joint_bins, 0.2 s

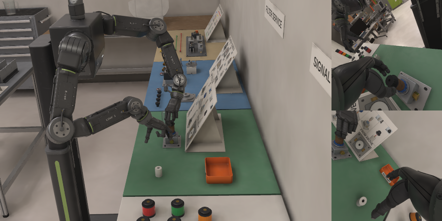R joints -16 38 -14 130 19 -64 21, 371 -208 182, 0 0 -100, 97 26 0, 81, tips 13 -11 103, 20 89 104, 5 90 105, -8 34 56, -18 33 50. L joints 82 24 -137 82 -26 32 72, 420 80 119, 1 -1 -100, 41 91 -1, 38, tips 12 -14 104, 20 -64 105, 5 -64 105, -8 -34 55, -18 -33 50. Torso joints 920. Base. Camera 482 -1682 1002, -4 90 -42, 100 3 -5

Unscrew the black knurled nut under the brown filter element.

128 128 128 128 128 128 128 255 128 128 128 128 128 128 128 128 128 128 128 128 128 128 128 113 112 153 96 82 192 94 119 128 128 128 128 128 128 128 128 128 128 128 128 128 128 128 127 128 128 128
